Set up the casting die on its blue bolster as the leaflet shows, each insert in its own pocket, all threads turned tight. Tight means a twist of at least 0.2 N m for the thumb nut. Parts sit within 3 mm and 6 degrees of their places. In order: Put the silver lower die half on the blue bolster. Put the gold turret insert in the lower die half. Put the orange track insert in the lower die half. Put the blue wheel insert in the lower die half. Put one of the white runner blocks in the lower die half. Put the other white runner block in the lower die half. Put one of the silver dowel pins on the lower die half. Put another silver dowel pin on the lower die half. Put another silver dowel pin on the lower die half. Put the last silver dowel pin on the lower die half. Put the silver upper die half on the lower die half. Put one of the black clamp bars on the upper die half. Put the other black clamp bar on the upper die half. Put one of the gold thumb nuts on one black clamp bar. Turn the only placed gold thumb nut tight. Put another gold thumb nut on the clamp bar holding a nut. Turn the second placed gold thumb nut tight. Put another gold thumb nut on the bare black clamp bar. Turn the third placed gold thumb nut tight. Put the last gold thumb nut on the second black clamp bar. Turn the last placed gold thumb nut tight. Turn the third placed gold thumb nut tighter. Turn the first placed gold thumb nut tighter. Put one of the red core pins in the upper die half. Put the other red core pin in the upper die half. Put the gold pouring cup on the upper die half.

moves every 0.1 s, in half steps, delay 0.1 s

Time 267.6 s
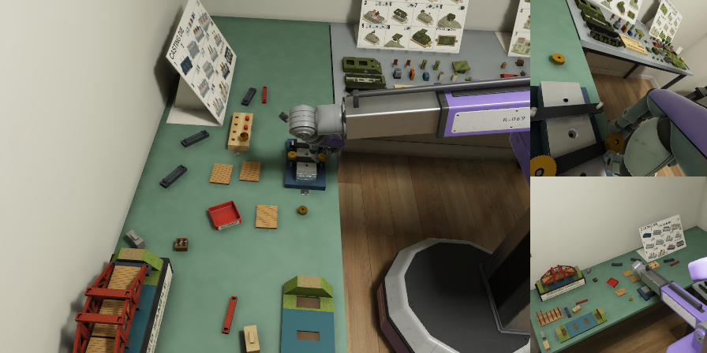C549 R545721471500600500573500568022t513529621i523565623m506566623r492528564l483531557e552666448

R503498498500372500500t500497500i500502499r500500501l500500502
R504498499501370502500t501499500i500500499m500501500r500500505l500499505
R504496499500370503500m500501501r499502509l500500509
R504498502500372503500t502500500i500501500r499501506l500500506
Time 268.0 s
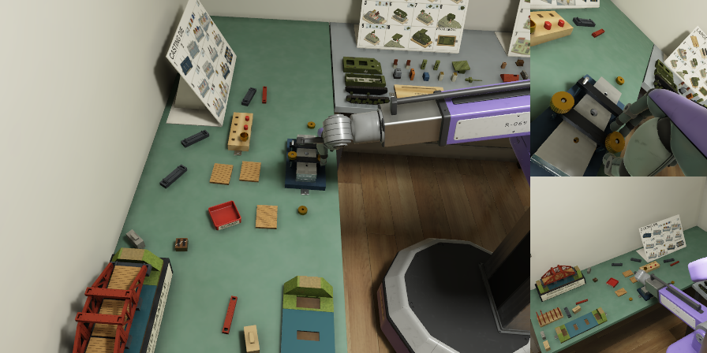C549 R545721470501600499497501600029t513525621i523569623m506569622r493528566l483530558e574665443

R504498502500378503500r499501504l499502509
R504498502500380503500r500501503
R504496502498388504500r500501503
R502496503498398504500r500501503
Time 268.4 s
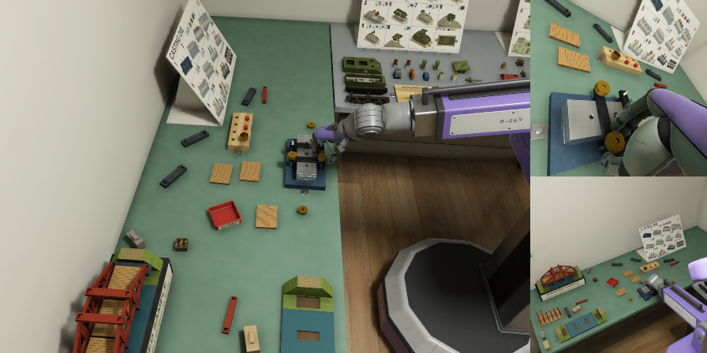C549 R545721470502600500423502564030t515525622i523570623m506570623r492530574l482531568e592664452

R501496504498400504500l501501502
R500498503500398503500
R500498503497394502500
R500498503496388501500
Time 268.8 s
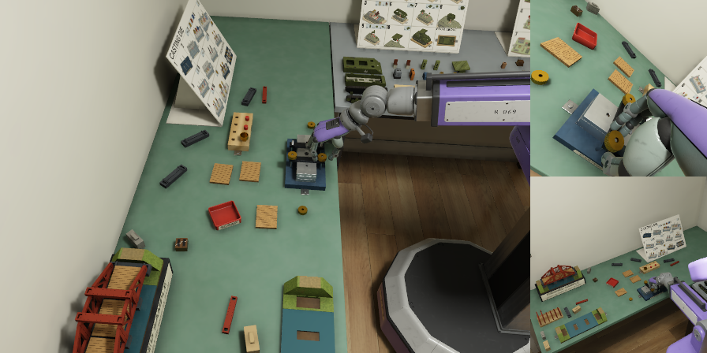C549 R546721471501600501400501500030t515525622i523570623m506570623r492531578l482532570e596664467

R498496504496378501500
R497496502496374501500
R498498501497372500500
R499498498497372500500
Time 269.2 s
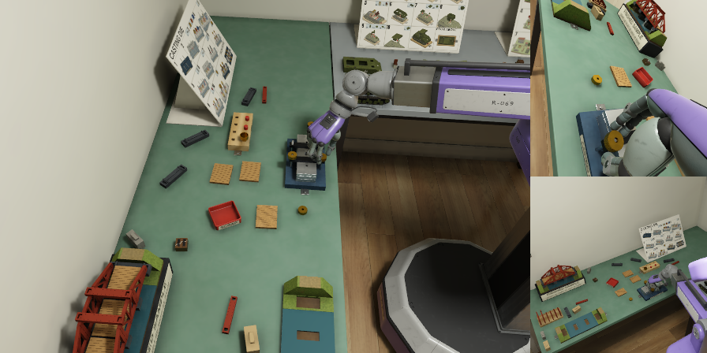C549 R545721471500600501430501429030t515525622i523570623m506570623r492531578l482532570e585665483

R499498498497374500500
R499496498496410498500
R499498498498456497500
R502498499
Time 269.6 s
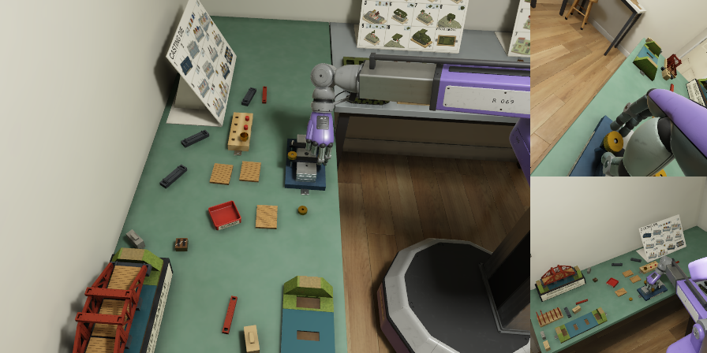C549 R545721471499600501500501400030t515525622i523570623m506570623r492531578l482532570e565665489

hold
hold
R503498500500504500500t500502501m500497500
R503498500500508500500t500504501i500496501m500494500
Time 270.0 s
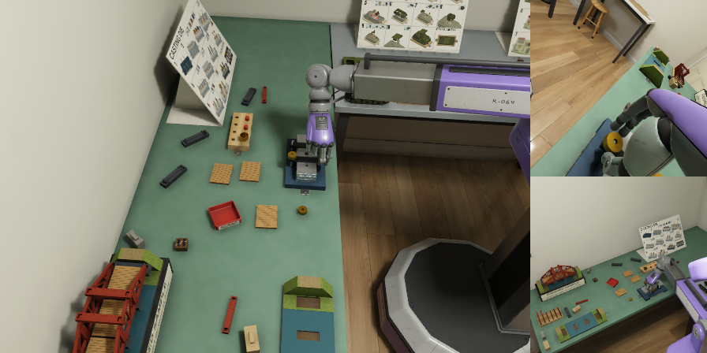C549 R545721470500600500505500400030t515525622i523570623m506570623r492531578l482532570e563666489

R503498500500510500500t500504500i500493500
R500498500500510500500t500505500i500496500m500494500
R500498500500510500500t500505500i500495500
R500498500498516501500t500506498m500497498
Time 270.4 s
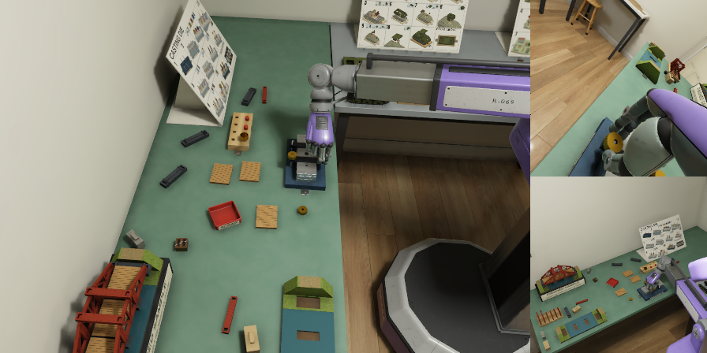C549 R545720470500600500499500400021t515528622i523565623m506565623r492531578l482532570e564665489

R503500500500546500500t502520492i499489497m499491495r500499497l501500497
R502500503500578500500t504531485i498483495m499485493r500499496l502499496
R504498502500598500500t504529487m499488495r500499496
R503498500501602502500t505528487m500487495r500499496l502499496
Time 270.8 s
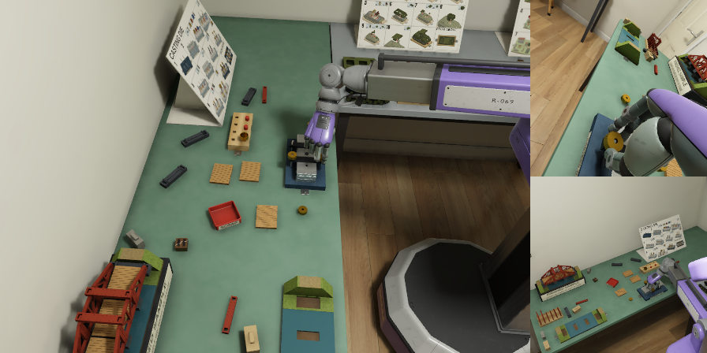C549 R545721471501600500463500407016t514532621i525563623m506561622r492530575l483532567e572665489

R503498500501604502500t506528487i496484495m500487494r500499496l501499496
R502498499501606502500t506527488m500488495r500499496l501499496
R502498499501604502500t506523490i497486496m499489496r500499496l501499496
R500498500501602502500t505521492i498488497m500491497r500499496l501500496
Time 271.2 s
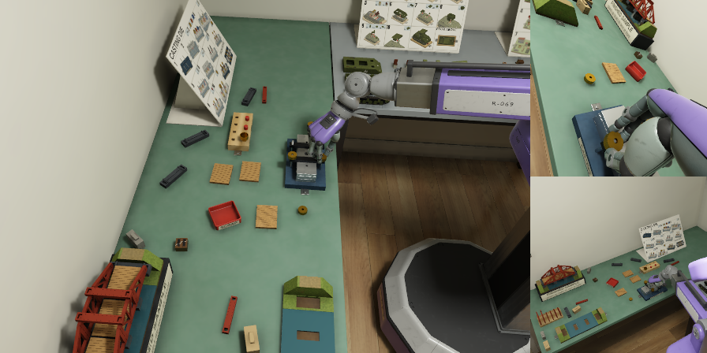C549 R545721471501600499412501453016t513531621i523563623m506562622r492529571l483530562e589665480

R500498500501600502500t505518493i499490497m500493497r500499496
R502498499503598500500t505516494i498491498m500494498r500499496
R502498499503596500500t504514495i498492498m500495498r500500496l500501498
R500498497503594500500t504513495i498491498
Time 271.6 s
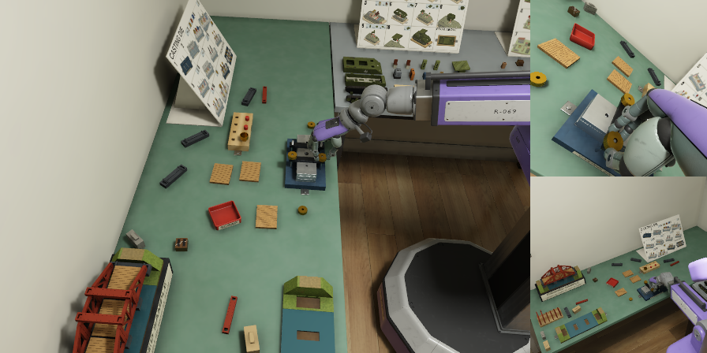C549 R545721471501600499402501518017t514531621i524564623m506562623r492528567l484530559e596664466

R499498498503594500500t504514495i498490497
R499498498503596500500t505517494i498488497m499492497r500501497
R500498500503596500500t507521492i498487497m499490496
R500498500503596500500t508523490i498487496m499489495
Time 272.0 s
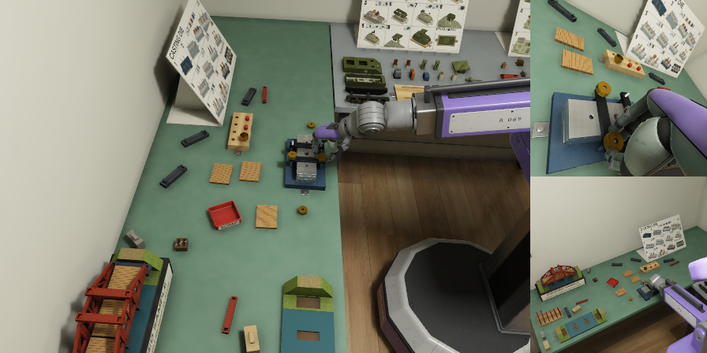C549 R545721471500600499432501573016t512531621i523563623m506562623r492529565l483531557e592664452

R500498500503596498500t509524490i498485496m500488495
R499498498503596498500t509523491
R498498501502596499500
R500498500502596499500
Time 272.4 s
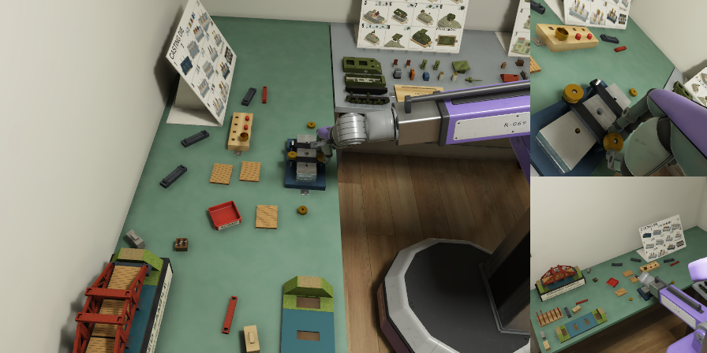C549 R545721471500600500489500599016t511531621i524562623m507562623r493529564l483531557e579665444

R500498500500596497500t512520492i497490497m499490496
R500498500500596497500t514517494i498492498m499492497
R498498501499598498500t513514495i498493498m499493497
R500498503499594498500t513512496m500495498
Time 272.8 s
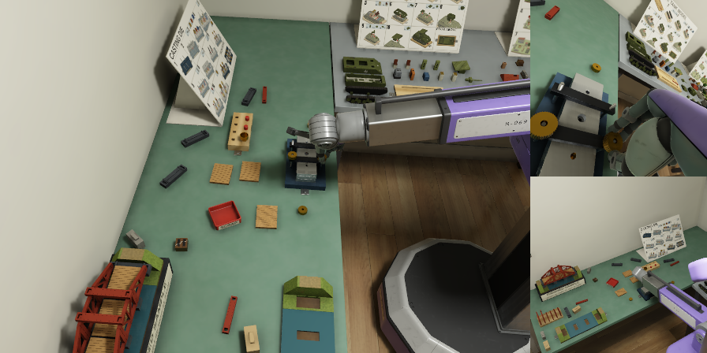C549 R546721470499600500551500586015t508532621i524563623m506561622r493529564l483531557e562666443

R498496504499584498500t513511497m500496499
R498496504500570497500t511512497m500497499
R500498503500542497500t511519493i498489497m499493497r499500499
R500498503499518498500t512521492i498489497m499491496
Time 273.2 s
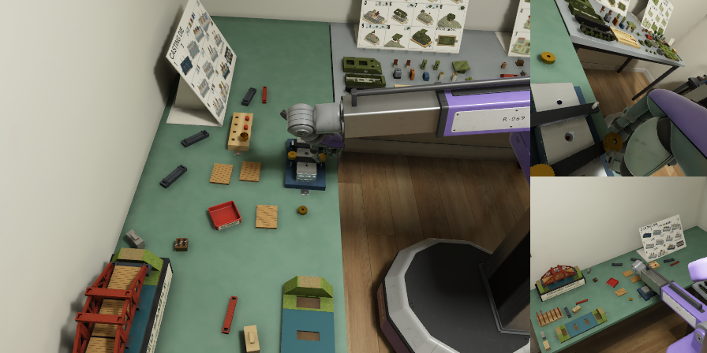C549 R546721470500600500587500550017t511530622i524562623m506562623r493529564l483531557e549666451

Rt513521492
Ri497488497
Rt513521492i497487497
R501498504500500500500t507511497i498493499m500496499
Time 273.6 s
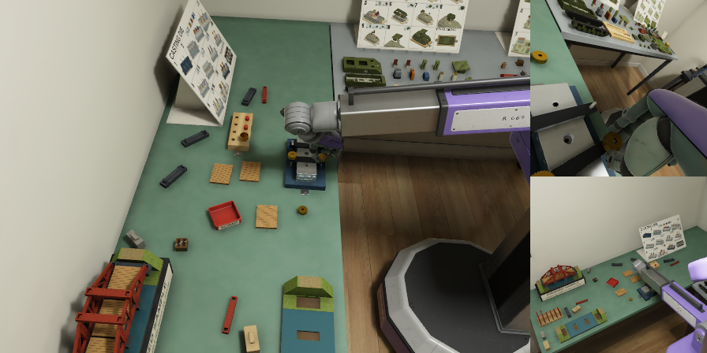C549 R546721470500600500588500547016t512531621i524562623m505561622r492529564l483531557e547666452

R501498504500496500500t500499500i501500500m501500500r501500500
R501498504500492500500m500501500r501500500
R500498503500490500500i500502500r499500500
R498498501500472500500t502500500i500503500m500501500r499500500
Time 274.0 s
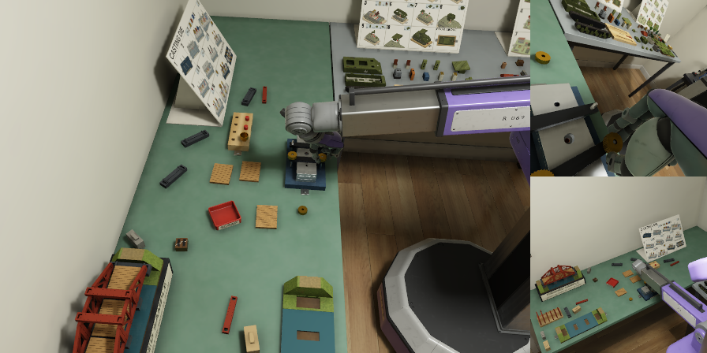C549 R546721471500600500587500550019t510528622i525563623m506563623r493529565l483531557e548666452

R498498501500440500500t502500500i500502500m500501500
R500498500500412500500t502496500i500506500m500505500l500500501
R502498499501402502500t503495500i500505500m500507500r500500504l500500502
R502498499501400502500t503496500m500507500r499502509l500500508
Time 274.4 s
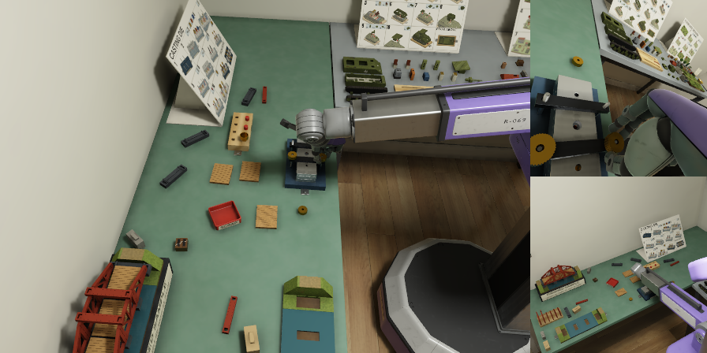C549 R545721471501600499565500576022t512528622i524566623m506565623r492529565l483531557e554666446

R503498500501398502500t502499500m501503500l500500506
R504498502500398500500r500501506l500501509
R502496503498400501500r500501504l500501505
R502496503500420503500t501500500r500501503l499501504
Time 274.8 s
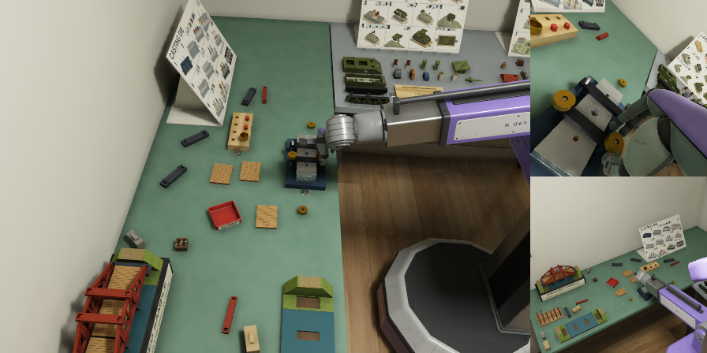C549 R545721471501600500494500600031t514524622i524570623m506571623r492530574l483531566e572665442

R501498502500456503500r500501503l500501502
Rl500501502
R500498500501498502500i499501500r500500501l500501503
hold
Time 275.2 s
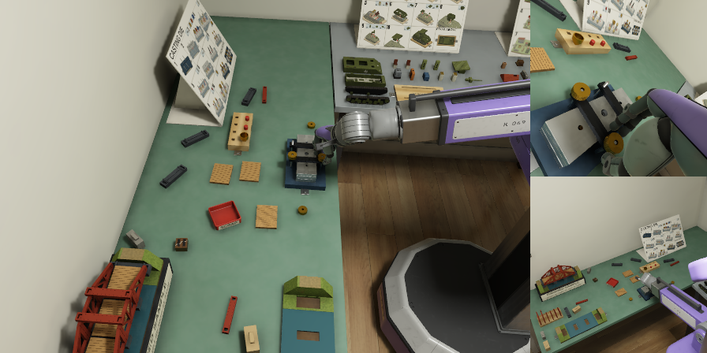C549 R545721471501600500467500594031t515525622i524570623m507571623r492531578l482532569e582665445

hold
Rt500501500i500496500m500498500l500500501
R501500502t500505500i500493500m500494500
Rt500508500i500493500m500491500
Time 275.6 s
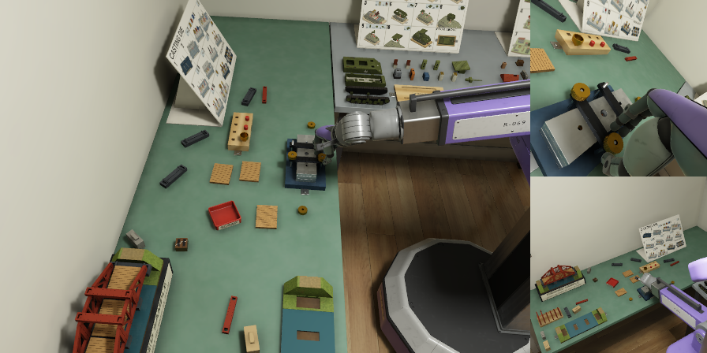C549 R545720471500600500467500594029t515525622i523569623m507570623r492531578l482533570e582665445

Rt500510500i500493499m500495500
Rt500499500i500495499m500495500
Rt501507497i500496499m499496498r500500499l501500500
Rt502521492i498490498m499489495r500499496l501499497
Rt503527489i498488497m499487494l502499496
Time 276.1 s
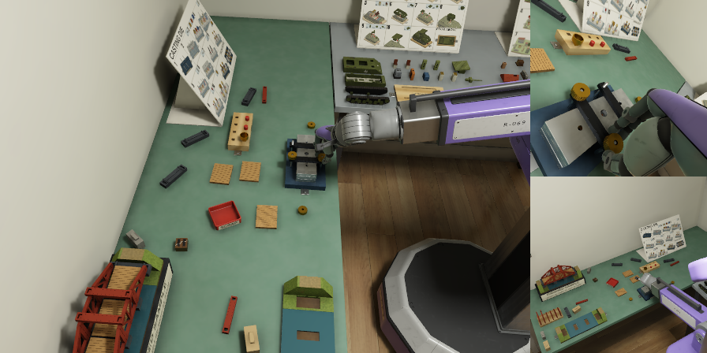C549 R545721471500600500467500594020t515528622i524562623m507563623r492531578l482532570e582665445

Rr500499496
Rt503526489i498487496m500487494r500499496l502499496
R501498502498506501500r500499496l501499496
R502498503498532501500r500499496l501499496
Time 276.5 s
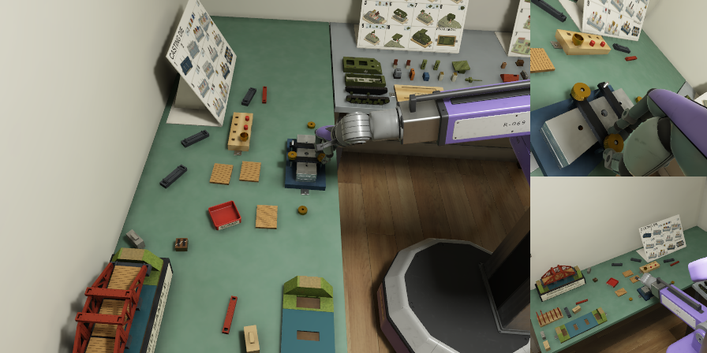C549 R545721471500600500467500594016t515530622i524560622m507563623r492530574l483531565e582665445

R502500503498562501500r500499496l501499496
R501500502500580500500r500499496l501500496
R502498503499584498500t506528488m498485494r500499496
R502498503499584498500t510530487i497487496m498483493r500499496
